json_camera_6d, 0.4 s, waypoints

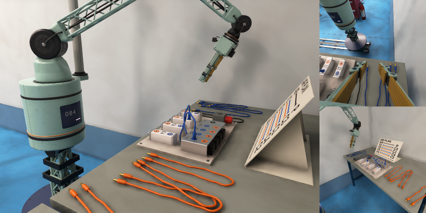R 262 -168 1313, -48 79 38, 46 -14 88, 50. Base. Camera 1208, 0 -96 -29
{"arm": {"position": [0.262, -0.168, 1.313], "rotation": [-0.745, -0.598, 0.296, 0.460, -0.139, 0.877], "gripper": 0.050}, "base": [0.000, 0.000, 0.000]}

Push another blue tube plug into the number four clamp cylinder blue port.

{"arm": {"position": [0.284, -0.113, 1.375], "rotation": [-0.572, -0.809, 0.132, 0.533, -0.245, 0.810], "gripper": 0.050}, "base": [0.000, 0.000, 0.000]}
